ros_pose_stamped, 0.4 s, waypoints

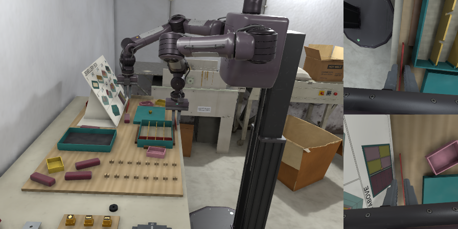R 584 -340 79, 0 0 -100, -100 -2 0, 13. L 316 -113 33, 0 0 -100, 100 3 0, 12. Base. Camera 390 1134 592, -4 -92 -38, -100 2 6
right_pose: {position: {x: 0.5841, y: -0.3396, z: 0.0791}, orientation: {x: -0.714, y: 0.700, z: 0.000, w: 0.001}}
right_gripper: {position: 0.0125}
left_pose: {position: {x: 0.3157, y: -0.1135, z: 0.0334}, orientation: {x: -0.695, y: -0.719, z: -0.001, w: 0.000}}
left_gripper: {position: 0.0124}
base: {forward: 0.0000, left: 0.0000, turn_left: 0.000}

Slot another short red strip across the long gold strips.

right_pose: {position: {x: 0.5840, y: -0.3395, z: 0.0792}, orientation: {x: -0.714, y: 0.700, z: -0.001, w: 0.001}}
left_pose: {position: {x: 0.3155, y: -0.1138, z: 0.0326}, orientation: {x: -0.692, y: -0.722, z: -0.004, w: 0.004}}
left_gripper: {position: 0.0004}
base: {forward: -0.0003, left: 0.0004, turn_left: 0.000}
